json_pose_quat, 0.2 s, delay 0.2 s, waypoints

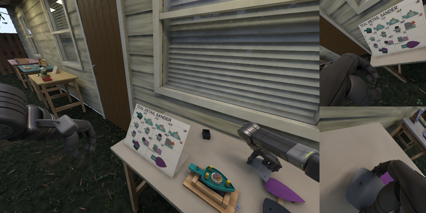R 511 -512 64, 0 -1 -100, -36 -93 1, 85, tips 14 -3 125, 24 98 126, 6 96 125, -10 43 56, -22 42 51. L 367 219 325, 1 0 -100, -98 18 -1, 19, tips 15 -30 124, 24 -63 125, 7 -64 125, -10 -41 66, -21 -39 60. Base. Camera 98 -3 614, 89 -1 -46, -1 -100 0
{"right": {"position": [0.511, -0.512, 0.064], "rotation": [0.006, 0.983, -0.182, 0.001], "gripper": 0.085, "thumb": [0.014, -0.003, 0.125], "index": [0.024, 0.098, 0.126], "middle": [0.006, 0.096, 0.125], "ring": [-0.010, 0.043, 0.056], "little": [-0.022, 0.042, 0.051]}, "left": {"position": [0.367, 0.219, 0.325], "rotation": [0.004, -0.641, 0.767, -0.001], "gripper": 0.019, "thumb": [0.015, -0.030, 0.124], "index": [0.024, -0.063, 0.125], "middle": [0.007, -0.064, 0.125], "ring": [-0.010, -0.041, 0.066], "little": [-0.021, -0.039, 0.060]}, "base": [0.000, 0.000, 0.000]}

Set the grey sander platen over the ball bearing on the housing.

{"right": {"position": [0.514, -0.511, 0.063], "rotation": [0.007, 0.984, -0.178, -0.001], "gripper": 0.071, "thumb": [0.016, 0.026, 0.127], "index": [0.023, 0.084, 0.128], "middle": [0.006, 0.080, 0.125], "ring": [-0.009, 0.041, 0.057], "little": [-0.021, 0.042, 0.051]}, "left": {"position": [0.371, 0.221, 0.324], "rotation": [0.003, -0.645, 0.764, 0.001], "thumb": [0.015, -0.030, 0.123], "index": [0.024, -0.064, 0.126], "little": [-0.021, -0.039, 0.059]}, "base": [-0.022, -0.006, 0.000]}
